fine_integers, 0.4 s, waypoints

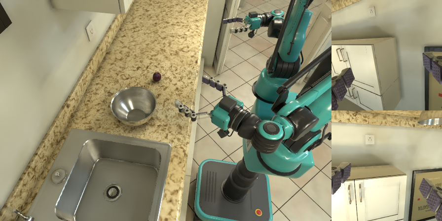R 283 -428 1321, 95 28 -11, -26 95 20, 116. L 413 188 1468, 82 -56 -7, 56 83 -9, 116. Camera 398 673 1981, 11 -61 -79, -98 -18 0
28319,-42836,132067,-727,16936,3682,11600,41275,18771,146768,4221,16143,-5206,11600

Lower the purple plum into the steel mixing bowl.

35094,-38591,129160,-6499,19154,1880,11598,41345,18838,146754,4215,16132,-5222,11599
